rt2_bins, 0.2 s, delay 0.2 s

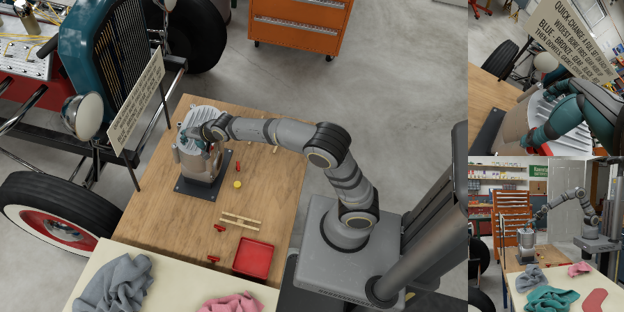R 587 -113 1012, 6 -3 -100, 94 -34 7, 72, tips 14 -7 104, 20 78 105, 5 78 105. Base. Camera 268 551 2028, 15 -54 -83, -96 -28 1

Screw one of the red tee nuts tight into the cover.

0 129 125 128 128 128 128 80 127 129 128 128 128 128 128 128 128 128 128 128
